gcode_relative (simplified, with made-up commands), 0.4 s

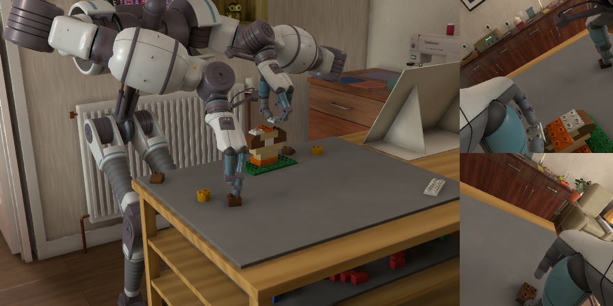R 809 -173 63, 0 0 -100, 89 -45 0, 23, tips 21 28 153, 22 88 155, 9 54 93. L 648 94 136, 0 -2 -100, -100 0 0, 13, tips 24 -34 134, 27 -79 136, 9 -56 79. Base. Camera 1788 -887 546, -77 55 -32, 59 81 -2

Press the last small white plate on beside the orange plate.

T2 G91 G1 X-1.0 Y0.5 Z-9.0 A0.0 B0.0 C0.0 S0.0
